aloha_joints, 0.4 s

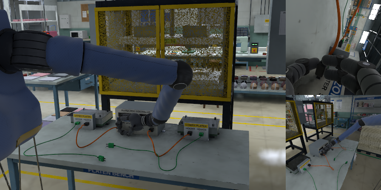R joints 72 54 -115 83 12 44 54, 812 -223 70, 18 95 -26, -14 29 95, 8, tips 0 -41 174, 15 -12 158, -15 -8 159. Torso joints 838. Base. Camera -834 -930 700, 92 30 -24, 31 -95 -3
[1.261, 0.938, -2.012, 1.456, 0.209, 0.773, 0.934, 0.05, 0.000, -0.041, 0.174, 0.015, -0.012, 0.158, -0.015, -0.008, 0.159, 0.838, 0.000, 0.000, 0.000]

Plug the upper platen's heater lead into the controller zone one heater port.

[1.264, 0.944, -2.008, 1.478, 0.196, 0.712, 0.939, 0.00, 0.000, -0.028, 0.171, 0.015, -0.012, 0.158, -0.015, -0.018, 0.153, 0.838, 0.000, 0.000, 0.000]
